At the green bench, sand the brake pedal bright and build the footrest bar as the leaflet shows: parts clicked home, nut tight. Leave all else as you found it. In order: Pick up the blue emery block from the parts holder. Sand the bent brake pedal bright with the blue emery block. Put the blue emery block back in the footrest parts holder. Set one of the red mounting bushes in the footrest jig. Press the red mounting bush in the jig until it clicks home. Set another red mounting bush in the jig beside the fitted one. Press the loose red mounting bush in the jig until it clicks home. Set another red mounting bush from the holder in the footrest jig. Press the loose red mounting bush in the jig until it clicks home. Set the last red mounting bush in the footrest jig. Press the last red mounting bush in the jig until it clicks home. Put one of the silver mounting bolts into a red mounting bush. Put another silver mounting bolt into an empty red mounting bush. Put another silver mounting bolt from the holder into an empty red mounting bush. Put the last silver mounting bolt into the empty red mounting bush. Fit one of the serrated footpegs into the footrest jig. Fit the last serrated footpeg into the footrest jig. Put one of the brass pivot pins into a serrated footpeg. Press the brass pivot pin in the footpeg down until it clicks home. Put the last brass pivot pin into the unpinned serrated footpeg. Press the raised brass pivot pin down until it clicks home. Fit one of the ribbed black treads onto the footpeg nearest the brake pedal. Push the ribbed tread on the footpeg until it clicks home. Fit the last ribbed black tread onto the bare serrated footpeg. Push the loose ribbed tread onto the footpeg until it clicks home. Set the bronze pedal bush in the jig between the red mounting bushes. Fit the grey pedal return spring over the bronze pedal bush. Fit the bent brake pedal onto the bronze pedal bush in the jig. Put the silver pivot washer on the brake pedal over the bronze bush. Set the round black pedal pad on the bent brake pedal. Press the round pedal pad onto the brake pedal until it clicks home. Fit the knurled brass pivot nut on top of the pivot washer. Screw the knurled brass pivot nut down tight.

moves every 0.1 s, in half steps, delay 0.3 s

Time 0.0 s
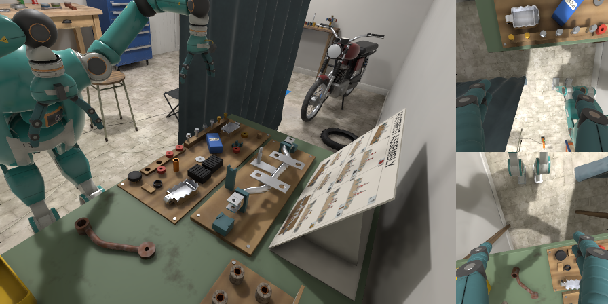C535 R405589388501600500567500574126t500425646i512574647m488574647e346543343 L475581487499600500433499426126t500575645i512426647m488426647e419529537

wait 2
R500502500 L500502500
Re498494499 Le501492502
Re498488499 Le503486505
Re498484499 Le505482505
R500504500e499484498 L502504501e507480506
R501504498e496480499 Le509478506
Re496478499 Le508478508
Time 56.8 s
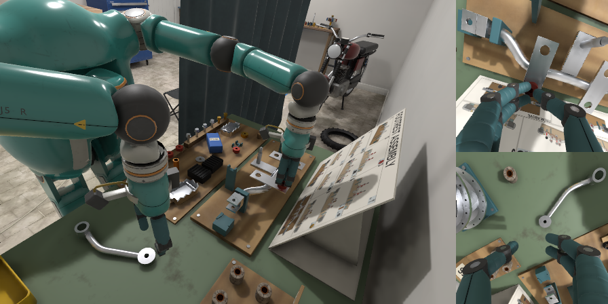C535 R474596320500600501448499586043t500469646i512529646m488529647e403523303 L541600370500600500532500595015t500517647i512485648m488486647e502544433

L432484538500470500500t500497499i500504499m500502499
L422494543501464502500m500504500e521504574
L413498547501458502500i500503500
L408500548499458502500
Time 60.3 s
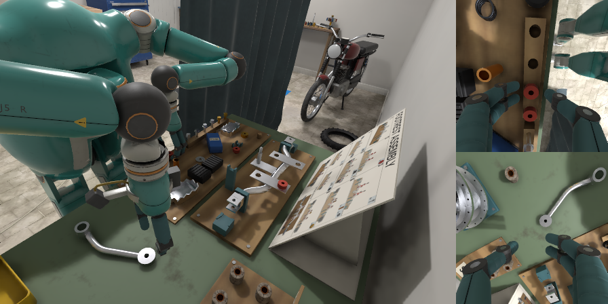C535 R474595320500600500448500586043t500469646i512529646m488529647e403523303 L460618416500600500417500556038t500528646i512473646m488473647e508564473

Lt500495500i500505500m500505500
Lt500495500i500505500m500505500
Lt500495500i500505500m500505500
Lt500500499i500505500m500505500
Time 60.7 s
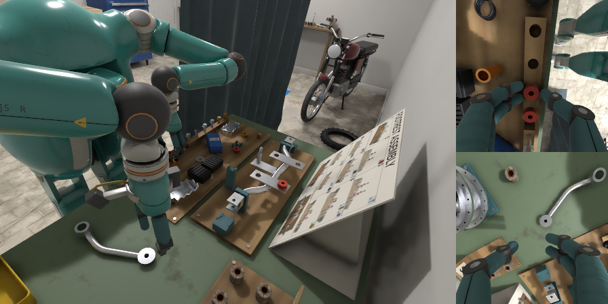C535 R474595320500600500448500586043t500469646i512529646m488529647e403523303 L460618416500600500417500556025t500521646i512479646m488479647e508564473

Lt500498499i500501500m500501500
Lt500492497i500504498m500504498
Lt500485495i500508497m500508497
Lt500483493i500511495m500511495
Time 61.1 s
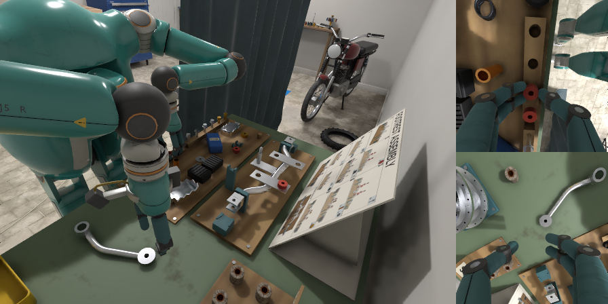C535 R474595320500600500448500586043t500469646i512529646m488529647e403523303 L460618416500600500417500556018t500519646i512483647m488484647e508564473

hold
Lt500485494i500512496m500512495
Li500512496m500511496
hold
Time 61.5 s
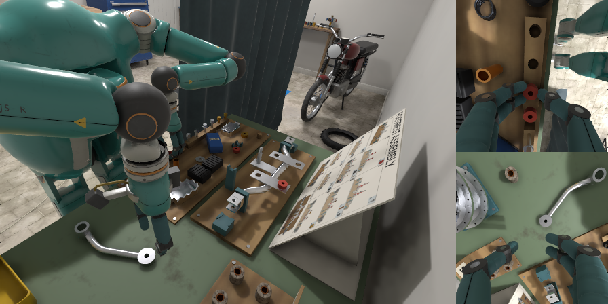C535 R474595320500600500448500586043t500469646i512529646m488529647e403523303 L460618416500600500417500556016t500516645i512483647m488484647e508564473

L500498500
L500488500
L502472499
L507452496500504500500
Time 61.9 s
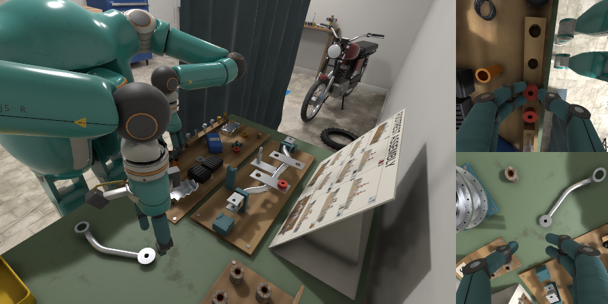C535 R474595320500600500448500586043t500469646i512529646m488529647e403523303 L460618416500600500417500556015t500516645i512483646m488485646e508564473

L512436493500510500500
L522422487500518500500
L534418482499526502500
L553430471499542502500
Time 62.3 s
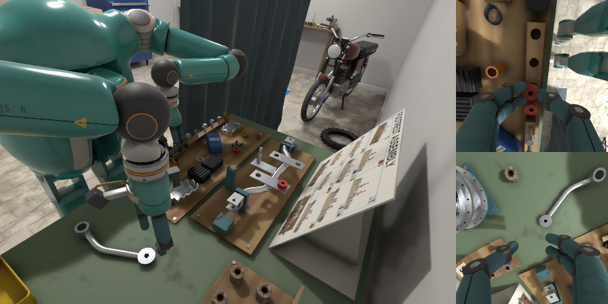C535 R474595320500600500448500586043t500469646i512529646m488529647e403523303 L461612415500600500418500557015t500516645i512483646m488485646e509560473

L570452463500556500500
L582474458501564498500
L587490455500568500500
L589498454500570500500
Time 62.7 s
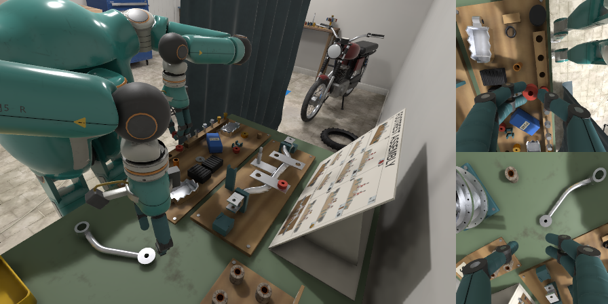C535 R474595320500600500448500586043t500469646i512529646m488529647e403523303 L471595410500600500436500577015t500516645i512483646m488485646e511547473

L589502454501572498500
L589502454499572498500
L589500455498572499500
L589500455499572498500
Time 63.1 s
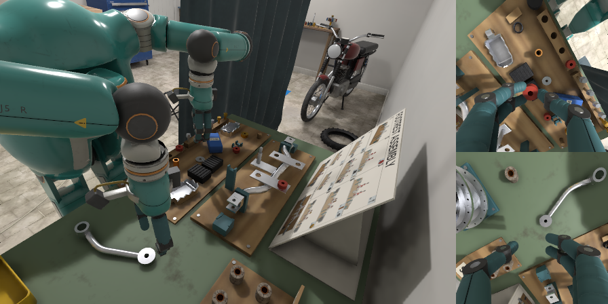C535 R474595320500600500448500586043t500469646i512529646m488529647e403523303 L489592400499600500481499598015t500516645i512483646m488485646e511546470

L587502455499570498500
L584506456501568498500
L582510458501566498500
L567516466499554498500
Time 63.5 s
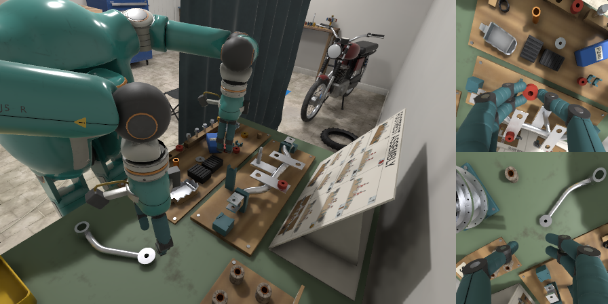C535 R474595320500600500448500586043t500469646i512529646m488529647e403523303 L506592391499600500528500596015t500516645i512483646m488485646e511546465

L548518476499540498500
L526512486499522498500
Li500513495
hold
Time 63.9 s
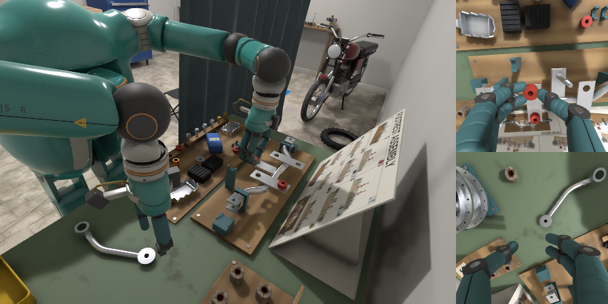C535 R474595320500600500448500586043t500469646i512529646m488529647e403523303 L525595381499600501571500571015t500516645i512483646m488485646e509546453

L499500502500500500500
hold
hold
hold
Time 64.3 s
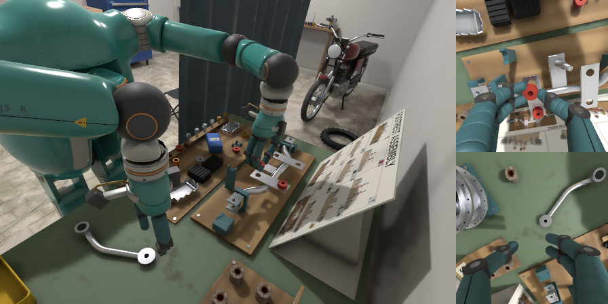C535 R474595320500600500448500586043t500469646i512529646m488529647e403523303 L527596380500600500575500566015t500516645i512483646m488485646e509546452

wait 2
L499512502499500504500
L499524504498500506500
L501526502498500506500
L502522499
L503518497
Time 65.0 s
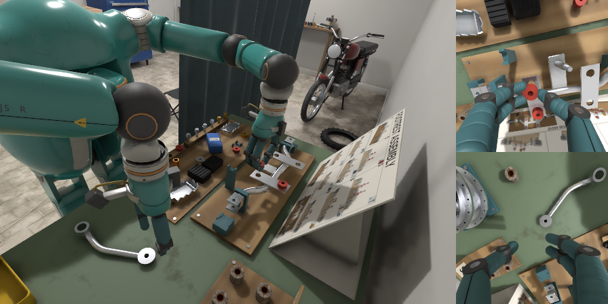C535 R474595320500600500448500586043t500469646i512529646m488529647e403523303 L527598380498600500575502566015t500516645i512483646m488485646e509547453

L502514499
Le502496501
hold
hold
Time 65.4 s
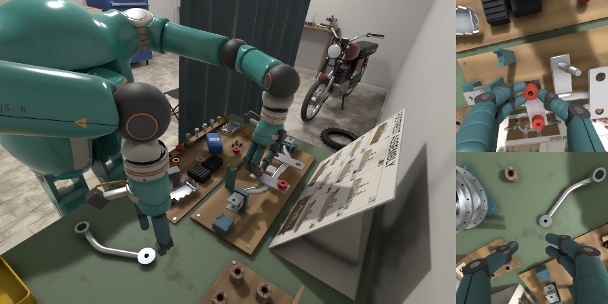C535 R474595320500600500448500586043t500469646i512529646m488529647e403523303 L527602380496600499575503566015t500516645i512483646m488485646e508549453

hold
Lt500489496i500510496m500508497
L500498500t500496499i500503499m500503499
Lt500501500i500499500m500499500
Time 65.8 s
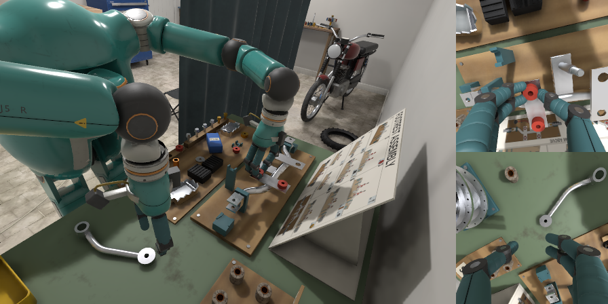C535 R474595320500600500448500586043t500469646i512529646m488529647e403523303 L527603380496600499575503566015t500516645i512483646m488485646e509549453

L500496500t500502500i500498500m500498500
L498490499501500498500t500503500i500497500m500497500
L498486499501500496500t500504500i500496500m500496500
L500488500501500496500t500505500i500495500m500495500
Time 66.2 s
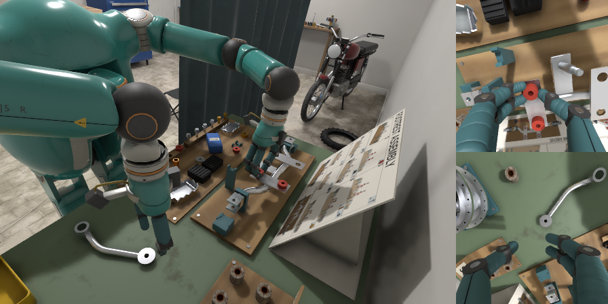C535 R474595320500600500448500586043t500469646i512529646m488529647e403523303 L527602380496600499575503566017t500517646i512482646m488484646e509549453

L500492500501500496500i500497500m500495500
L500496500501500496500
Lt500501500
hold
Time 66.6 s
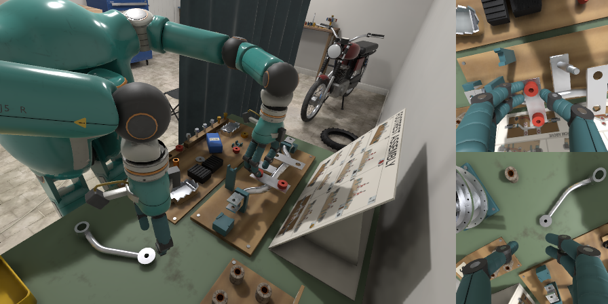C535 R474595320500600500448500586043t500469646i512529646m488529647e403523303 L527600380498600500575502566026t500522646i512478646m488480646e509547453

hold
Lt500494500i500505500m500504500
hold
Lt500494500i500505500m500504500
Lt500494500i500505500m500504500
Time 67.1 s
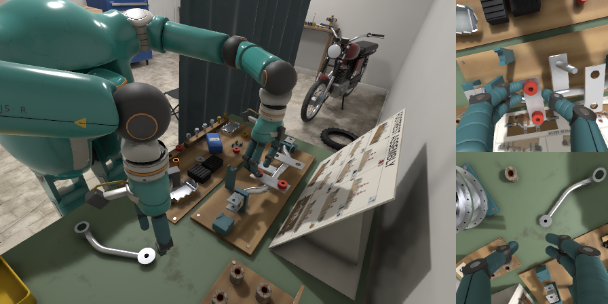C535 R474595320500600500448500586043t500469646i512529646m488529647e403523303 L527600380500600500575500566030t500524646i512477646m488477646e509547453

Lt500494500i500505500m500504500
Lt500494500i500505500m500504500
Li500505500m500504500
Li500505500m500504500
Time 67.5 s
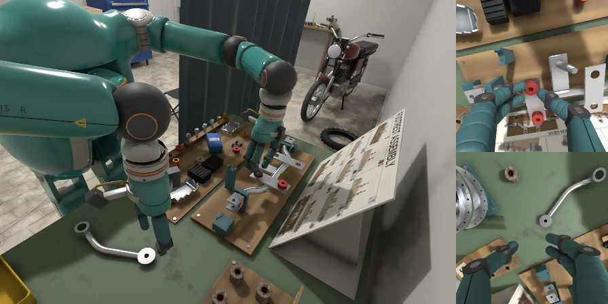C535 R474595320500600500448500586043t500469646i512529646m488529647e403523303 L527600380500600500575500566014t500515646i512484647m488482646e509547453

Li500503500m500504500
L500506500m500504500
L500512500
L500514500
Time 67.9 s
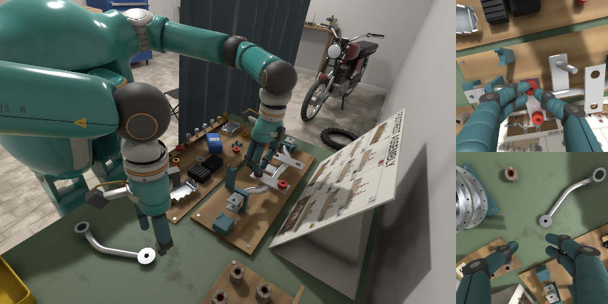C535 R474595320500600500448500586043t500469646i512529646m488529647e403523303 L527600380500600500575500566006t500511646i512489647m488486646e509547453

L499518502
L501524502
L501528502m500500501
L501534502i500498502
